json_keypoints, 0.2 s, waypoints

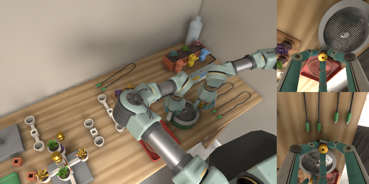R 461 -80 75, 0 0 -100, -94 34 0, 31, tips 0 -24 147, 21 12 146, -20 12 146. L 474 86 77, 0 0 -100, -32 -95 0, 29, tips 0 22 146, 19 -12 146, -19 -11 146. Base. Camera 94 461 918, 54 -27 -80, -41 -91 3
{"right": {"points": [460.7, -80.1, 195.0, 484.7, -88.9, 75.0, 436.5, -71.4, 75.0], "thumb": [0.0, -23.6, 146.6], "index": [20.6, 11.8, 146.3], "middle": [-20.5, 11.6, 146.2]}, "left": {"points": [474.2, 85.5, 197.5, 466.3, 62.9, 77.4, 482.0, 109.3, 77.6], "thumb": [0.0, 22.4, 146.2], "index": [19.4, -12.3, 146.3], "middle": [-19.0, -11.0, 145.8]}, "base": [0.0, 0.0, 0.000]}

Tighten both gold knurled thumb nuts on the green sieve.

{"right": {"points": [460.7, -80.3, 194.8, 485.7, -74.4, 74.8, 435.3, -86.4, 74.9], "thumb": [0.0, -23.8, 146.6], "index": [20.9, 11.8, 146.3], "middle": [-20.7, 12.2, 146.2]}, "left": {"points": [473.8, 85.9, 196.7, 480.0, 61.7, 76.7, 467.4, 110.4, 76.8], "thumb": [0.0, 23.0, 146.5], "index": [19.7, -12.6, 146.2], "middle": [-19.9, -11.2, 145.8]}, "base": [0.0, 0.1, 0.000]}
